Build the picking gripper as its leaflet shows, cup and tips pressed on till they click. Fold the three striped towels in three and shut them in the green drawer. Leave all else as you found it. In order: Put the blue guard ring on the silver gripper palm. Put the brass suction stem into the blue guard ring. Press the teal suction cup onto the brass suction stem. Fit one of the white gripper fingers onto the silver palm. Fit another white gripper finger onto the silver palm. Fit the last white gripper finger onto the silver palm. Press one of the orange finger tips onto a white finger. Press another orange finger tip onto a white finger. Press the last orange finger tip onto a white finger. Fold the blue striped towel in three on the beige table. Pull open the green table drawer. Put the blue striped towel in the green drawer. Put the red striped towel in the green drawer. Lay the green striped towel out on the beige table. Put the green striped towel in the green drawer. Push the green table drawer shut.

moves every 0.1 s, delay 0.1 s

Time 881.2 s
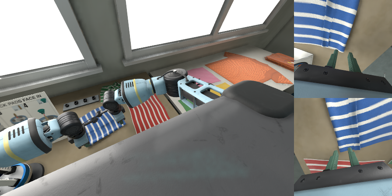C550 R456646326500600500440500580031e531570335 L415646294488599494561503421032e373570242 E475550

R501504500 L499503501
R501506499500501500500 L499507501500501500500
R501509498 L499509502
R501512498500501500500 L499511502500501500500
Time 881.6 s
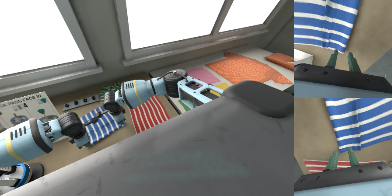C550 R457648326500600500440500580031e531571334 L415648294488599494560503420032e373570242 E475550

R501513499500502500500 L498513503
R501514499e498504497 L498514503500501500500
R501515498500501500500 L499514502
R500512499 L500513500
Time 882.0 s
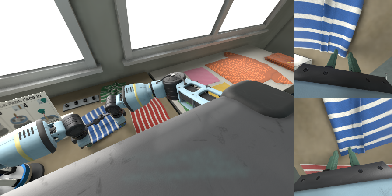C550 R457654326500600500442500581031e530574333 L414654296488599494559503419032e375573243 E475550

R500510499 L500511500
R500507500 L500506500
R500505501 L500504500
hold
